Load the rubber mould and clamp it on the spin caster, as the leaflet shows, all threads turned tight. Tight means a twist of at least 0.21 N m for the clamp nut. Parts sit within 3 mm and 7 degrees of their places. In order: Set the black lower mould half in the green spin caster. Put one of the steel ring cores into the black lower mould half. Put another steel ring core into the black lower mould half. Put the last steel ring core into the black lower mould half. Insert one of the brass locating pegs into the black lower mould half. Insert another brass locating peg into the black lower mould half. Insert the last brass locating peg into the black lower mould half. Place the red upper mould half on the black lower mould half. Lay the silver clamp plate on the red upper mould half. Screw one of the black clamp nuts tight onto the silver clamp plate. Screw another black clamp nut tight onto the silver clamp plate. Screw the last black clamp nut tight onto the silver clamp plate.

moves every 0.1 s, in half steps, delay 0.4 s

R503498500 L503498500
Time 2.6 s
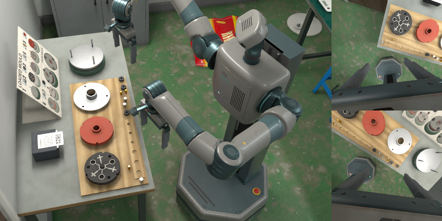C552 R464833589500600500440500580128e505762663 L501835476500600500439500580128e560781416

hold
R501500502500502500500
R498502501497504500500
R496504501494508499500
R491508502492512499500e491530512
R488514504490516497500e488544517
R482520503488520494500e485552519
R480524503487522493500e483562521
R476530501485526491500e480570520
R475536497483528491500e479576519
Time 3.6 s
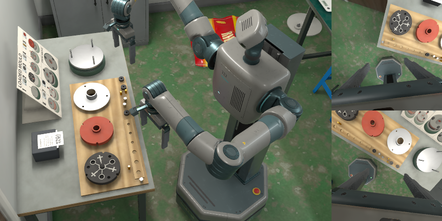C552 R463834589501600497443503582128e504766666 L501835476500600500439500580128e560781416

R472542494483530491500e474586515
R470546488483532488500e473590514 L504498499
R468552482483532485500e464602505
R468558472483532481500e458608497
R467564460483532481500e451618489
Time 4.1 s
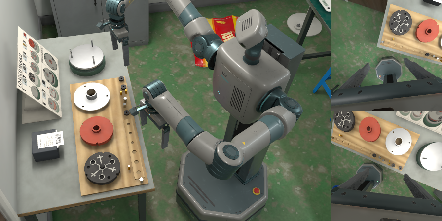C552 R458840589505599486458515590128e501780670 L501835476500600500439500580128e560781416

R466568450483532478500e446620479
R468570436484530477500
R470572422488528474500
R472572408490526475500e430610438
R477570394495526474500e426606421
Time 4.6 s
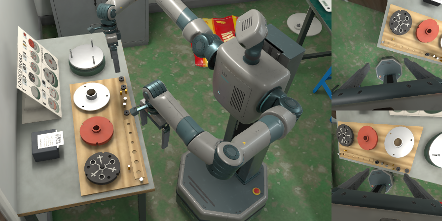C552 R451851584512595472482530594128e494800670 L501835476500600500439500580128e560781416

R479564385498524474500e426594411
R485560373500522474500e423582397
R489556365504520476500e423568387
R494548355508518478500e423556375
R498538350511518481500e426544365
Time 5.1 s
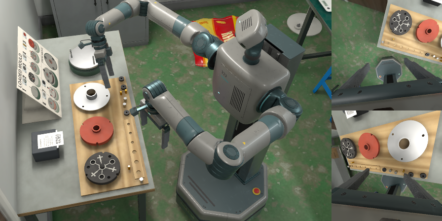C552 R444867565524589461509538592128e480822657 L501835476500600500439500580128e560781416

R502532349516516485500e430530357
R507524348519516488500e435512353
R509516351522514493500e441498351
R513508356523514497500e448484351
R513502363524514502500e455474350
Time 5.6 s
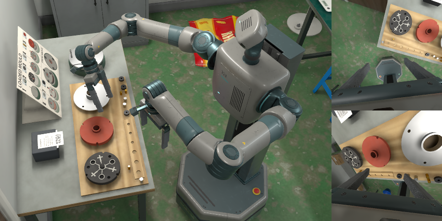C552 R442877537533587463526530592128e465833633 L501835476500600500439500580128e560781416

R514494371526516505500e464462356
R510490379527516509500e472452360
R509484387525516513500e479446362
R506480397525516516500e487440369
R506476407522516518500e494442378
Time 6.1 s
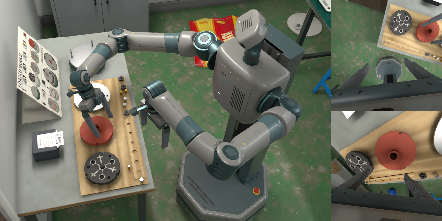C552 R444880511534590473535515593128e455830604 L501835476500600500439500580128e560781416

R504474416522516521500e500440386
R501472426519516521500e506440397 Le498502501
R500470434517516522500e508444405
R497468444514516522500e512446417 Le500500500
R498470451513514520500e514450423
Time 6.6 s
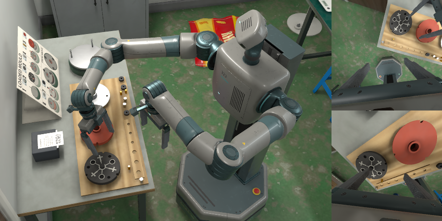C552 R445877488522597488545501589128e452819579 L501835476500600500439500580128e560781416

R497472460510512520500e514456436
R497474467508510517500e513462442
R498478474507510515500e512472453
R500482480e510476464
R500488487503504508500e508486471
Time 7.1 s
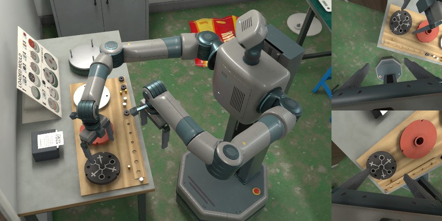C552 R444871477508600497554498584128e454808563 L501835476500600500439500580128e560781416

hold
hold
hold
hold
hold
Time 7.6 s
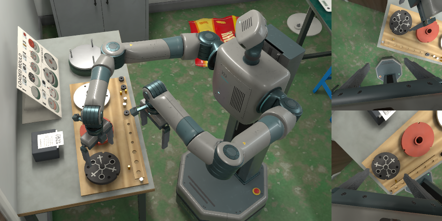C552 R443868472501600500558500581128e456803557 L501835476500600500439500580128e560781416

hold
R504496502
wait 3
R503516500500502500460
R503540500500502500460
R503568500500500500460
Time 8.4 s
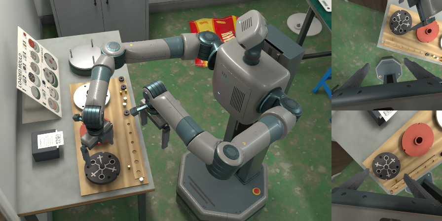C552 R444868473500600500558500581128e456802557 L501835476500600500439500580128e560781416

R503582500500500500460
R503578500500500500461
R504564499
R503538500 L503498500
hold
R503504500
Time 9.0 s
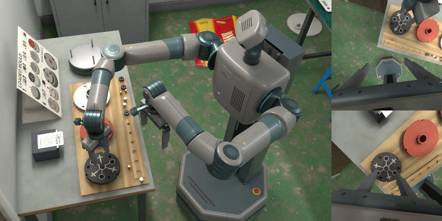C552 R444878473501600500559499581044e456809557 L501835476500600500439500580128e560781416

hold
hold
hold
hold
hold
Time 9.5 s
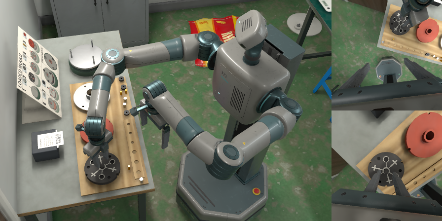C552 R444885473500600500559500581044e456812557 L501835476500600500439500580128e560781416

hold
R502510499
R502520499
R503534498
R502540499
R502538499
R502532499
R504520499
R503512500
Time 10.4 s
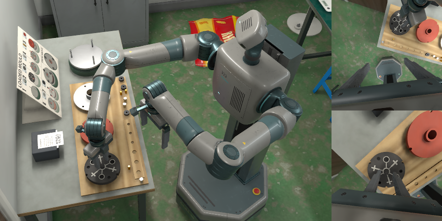C552 R444889472501600500559499581044e456814556 L501835476500600500439500580128e560781416

R503504500
hold
R503500500498500501460
R503498500500500500460
R503498500500500500460
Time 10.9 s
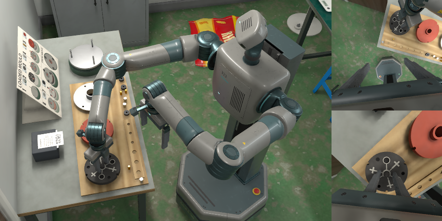C552 R444894472501600500559500581044e456817556 L501835476500600500439500580128e560781416

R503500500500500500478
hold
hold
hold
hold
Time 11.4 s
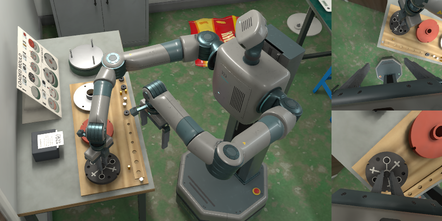C552 R444894472500600500559500581021e456817556 L501835476500600500439500580128e560781416

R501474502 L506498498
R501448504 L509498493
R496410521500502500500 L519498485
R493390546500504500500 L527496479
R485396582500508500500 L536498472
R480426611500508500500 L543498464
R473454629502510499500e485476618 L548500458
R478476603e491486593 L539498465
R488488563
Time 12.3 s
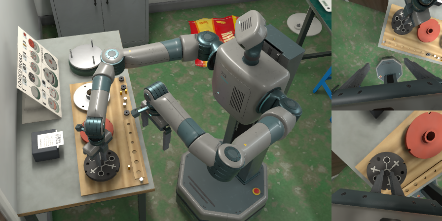C552 R443882476500600500560500580015e454809563 L503835473500600500440500580128e563781413

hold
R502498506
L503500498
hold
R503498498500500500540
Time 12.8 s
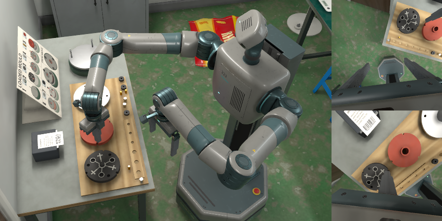C552 R438874495500600499564500577000e452806580 L510835467500600500440500580128e570782408

R508502481500498500540
R512508460500496500525
R519518433500494500500 L503498500
R522526414500494500500
R525536408498494501500
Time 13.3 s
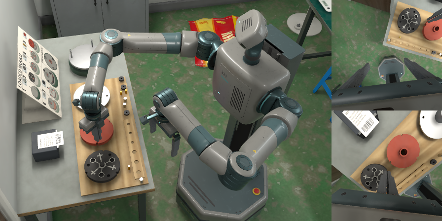C552 R438874495500600500563500577040e452806579 L510835467500600500439500580128e570782408

R522540414500494503500
R518542438
R513538462
R507526482
hold
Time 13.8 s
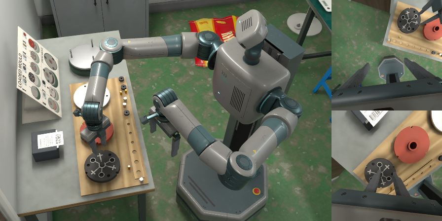C552 R442879481501600500561499580044e454809564 L510835467500600500439500580128e570782408

R502504499
hold
hold
hold
hold
